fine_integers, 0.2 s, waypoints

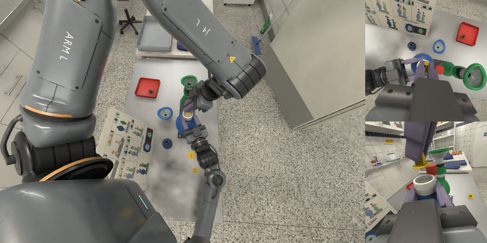R 383 224 953, 33 95 0, 95 -33 0, 47. L 383 225 1037, -36 35 -87, 68 73 1, 11. Base. Head 49 67. Camera 198 44 1507, 25 29 -92, 76 -65 0
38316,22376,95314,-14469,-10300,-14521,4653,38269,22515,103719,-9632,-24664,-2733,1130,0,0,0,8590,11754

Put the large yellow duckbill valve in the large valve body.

38342,22362,95313,-14465,-10318,-14543,3654,38202,22439,102619,-9873,-24563,-2680,0,1,0,0,8569,11750
